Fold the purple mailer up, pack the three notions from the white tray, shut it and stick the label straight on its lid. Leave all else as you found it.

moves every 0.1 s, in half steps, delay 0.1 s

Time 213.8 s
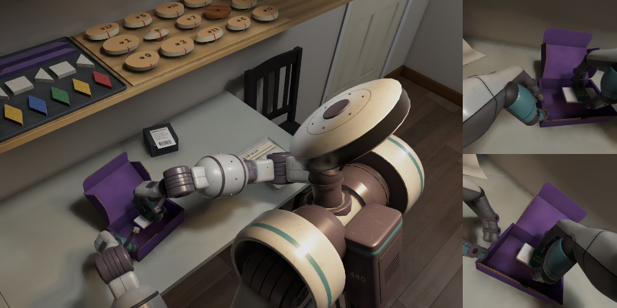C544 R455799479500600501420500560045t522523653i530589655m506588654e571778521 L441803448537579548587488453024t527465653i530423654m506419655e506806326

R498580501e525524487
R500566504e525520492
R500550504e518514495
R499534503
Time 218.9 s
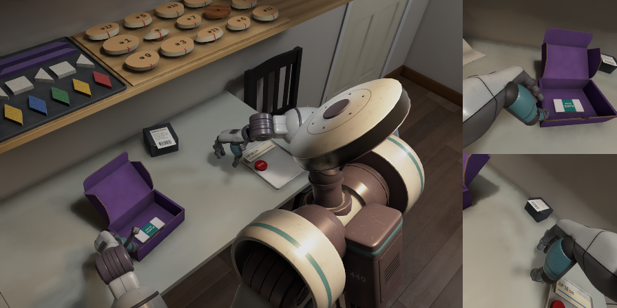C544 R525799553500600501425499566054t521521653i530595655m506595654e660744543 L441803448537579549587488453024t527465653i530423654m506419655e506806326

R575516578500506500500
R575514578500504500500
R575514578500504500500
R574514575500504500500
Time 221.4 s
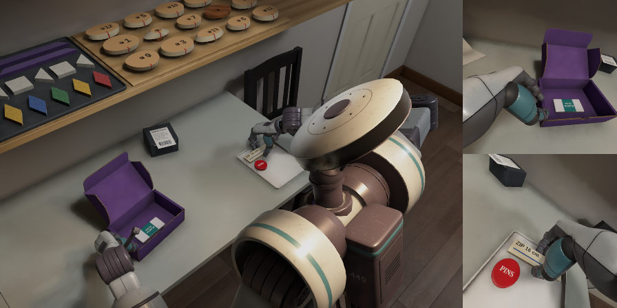C544 R559815585500600500430500571036t521527654i530584655m506584655e681722538 L441803448537579549587488453024t527464653i530422654m506419655e507806326

R499484503t501514497i500494498m500498499
R497462504i500493498
R497448504t501513497i500491498m500495499
R496454502
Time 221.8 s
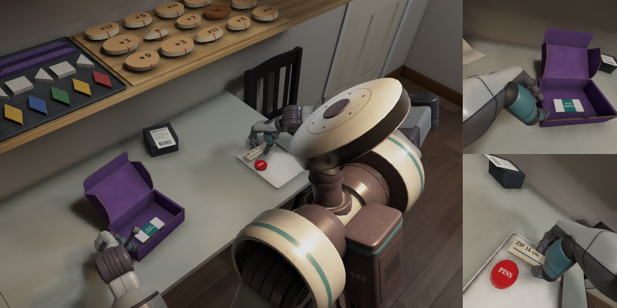C544 R558811586500600500430500571035t521528653i530584655m506584654e682719538 L441803448537579549587488453024t527465653i530423654m506419655e506806326

R498466501
R499484503
R497496504
hold
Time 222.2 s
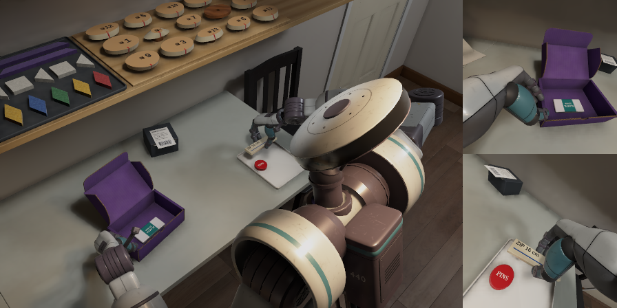C544 R559803585500600501430499571035t521528653i530583655m506583654e683715538 L441803448537579549587488453024t527465653i530423654m506419655e506806326

hold
R490484494
R478468482
R452470459500498500500
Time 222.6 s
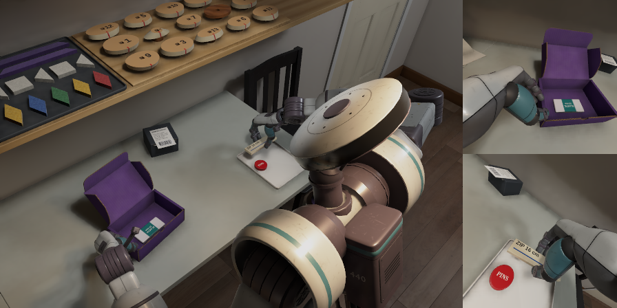C544 R558802585500600500430500571035t521528653i530583655m506583654e683715538 L441803448537579549587488453024t527465653i530423654m506419655e506806326

R429486435500494500500
R417494425500494500500
R415496424500496500500
R415496424499496498500e438574515
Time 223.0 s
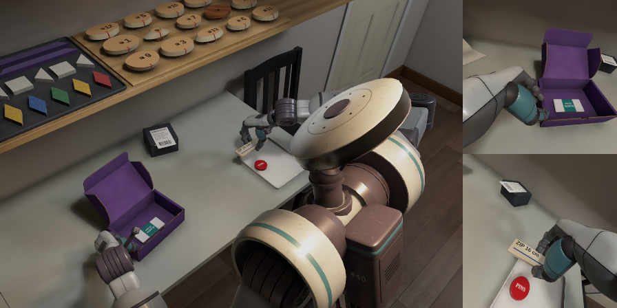C544 R546797573499600501428499569035t521528653i530583655m506583654e677724540 L441803448537579549587488453024t527465653i530423654m506419655e506806326

R417496423499494498500
R415496424500494500500
R417498423500496500500
R417498423500496500500
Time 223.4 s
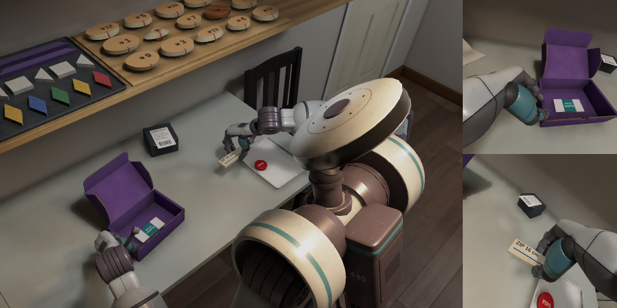C544 R528796556500600501426499567035t521528653i530583655m506583654e663740543 L441803448537579548587488453024t527465653i530423654m506419655e506806326

R417496423500494500500
R417498423e405560503
R417496423500494500500
R417496423
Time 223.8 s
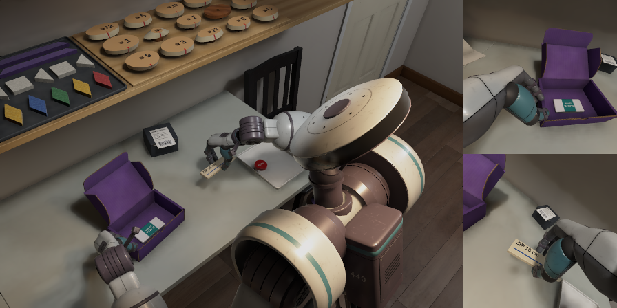C544 R511795540500600501424499565035t521528653i530583655m506583654e644755543 L441803448537579548587488453024t527465653i530423654m506419655e506806326

R417496423500494500500
R417498423e394542486
R418500422499496498500e394536484
R420498422500496500500e394536477
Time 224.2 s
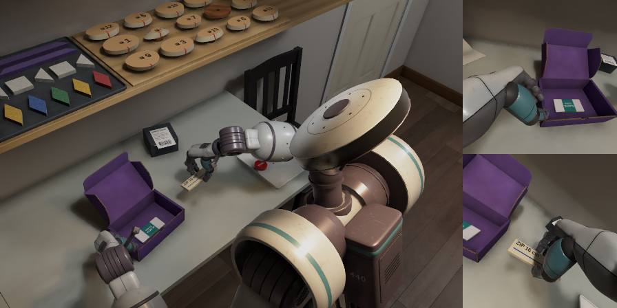C544 R494794523500600501421499562035t521528653i530583655m506583654e622765541 L441803448537579548587488453024t527465653i530423654m506419655e506806326

R423502418e396536472
R425504417e396532467
R425504417e396528463
R425504417e398524457
